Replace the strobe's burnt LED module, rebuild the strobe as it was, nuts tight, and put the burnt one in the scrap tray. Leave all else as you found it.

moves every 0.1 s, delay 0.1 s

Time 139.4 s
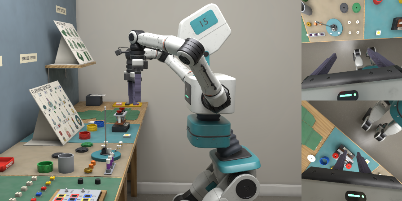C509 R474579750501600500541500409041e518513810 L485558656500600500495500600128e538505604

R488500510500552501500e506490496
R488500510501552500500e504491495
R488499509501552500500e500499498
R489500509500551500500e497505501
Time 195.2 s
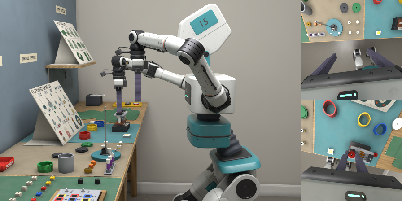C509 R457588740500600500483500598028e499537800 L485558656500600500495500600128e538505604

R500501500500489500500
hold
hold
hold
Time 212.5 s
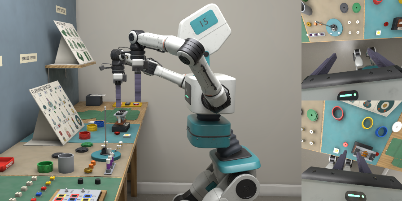C509 R456580736500600500496500600041e498532796 L485558656500600500495500600128e538505604

R503508531500509499540
R502513516500504500540
R501510506501502500540
R500504501501500499522
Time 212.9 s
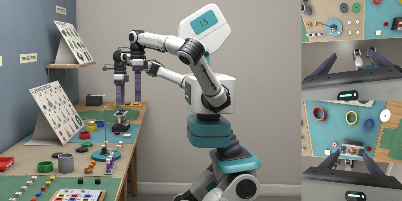C509 R458584751500600499510501599116e503536808 L485558656500600500495500600128e538505604

hold
R500500500500500500500
hold
hold
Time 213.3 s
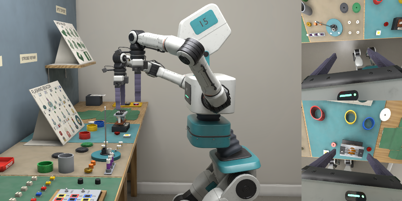C509 R458584751500600500510500599128e503536807 L485558656500600500495500600128e538505604

R500509500
R500519500e501505504
R500527500
R500531500
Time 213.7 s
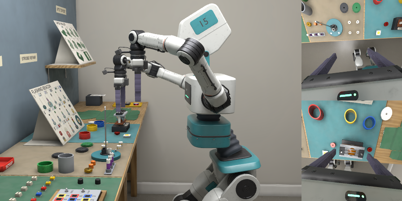C509 R458589751500600500511500599128e503538809 L485558656500600500495500600128e538505604

R500531500
R500526500
R500519500
R500513500
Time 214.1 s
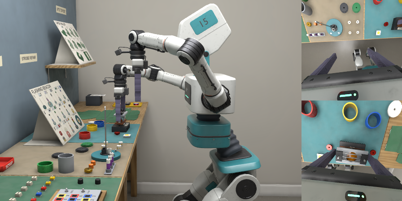C509 R458601751500600500510500599128e502543810 L485558656500600500495500600128e538505604

R500507500
hold
hold
R500500500500500500494
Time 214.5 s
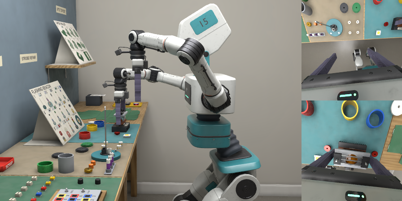C509 R458605751500600500511500599128e502544811 L485558656500600500495500600128e538505604

hold
hold
R500500500500500500494
hold
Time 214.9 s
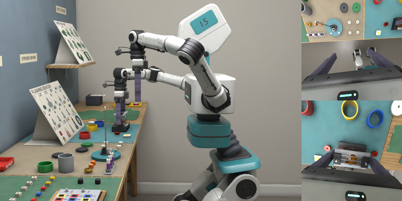C509 R458605751500600500511500599116e502544811 L485558656500600500495500600128e538505604

R500500499500500500494
hold
R500499500500500500494
hold
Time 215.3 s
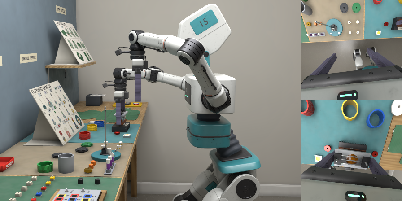C509 R458605751500600500511500599107e502544811 L485558656500600500495500600128e538505604

R500499500500500500494
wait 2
R500500500
R500499500
R500496500
R500491500
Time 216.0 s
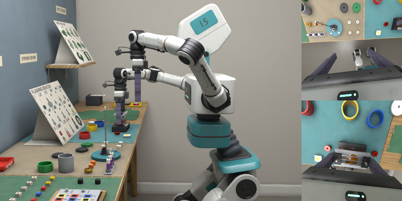C509 R458604751500600500511500599107e502544811 L485558656500600500495500600128e538505604

R500485500
R500480500
R500477500
R500474500
